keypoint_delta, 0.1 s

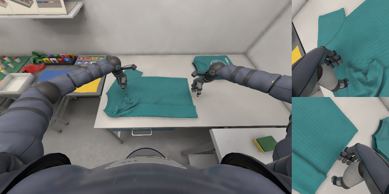R 340 600 411, 3 91 -42, -7 42 90, 46, tips 15 16 125, 21 77 125, 4 77 126, -13 78 122, -28 80 109. L -152 601 456, 0 91 -42, 1 -42 -91, 43, tips 15 -18 125, 21 -76 126, 4 -76 126, -13 -77 122, -27 -78 110. Base. Head 0 58. Camera 1533, 0 85 53, 100 0 0

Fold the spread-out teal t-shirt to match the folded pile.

R500500500500498496500502504t500500500i500500500m500500500r500499500l500500500 L500500500500499496500502504t500500500i500500500m500501500r500500500l500500500 B509500500 E500500
